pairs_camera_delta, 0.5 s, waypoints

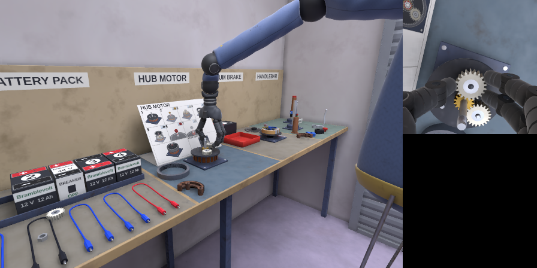R 43 38 1030, 2 97 25, 84 12 -53, 36, tips 0 -30 176, 15 29 178, -15 28 178. Base. Camera 386, -2 -97 -25

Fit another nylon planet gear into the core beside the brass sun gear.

position x=+0 y=+13 z=+3 rotation rx=+0.8 ry=-0.5 rz=+0.2 grip=-14 thumb thumb_x=+0 thumb_y=+10 thumb_z=-3 index index_x=+0 index_y=-8 index_z=-2 middle middle_x=+0 middle_y=-7 middle_z=-2
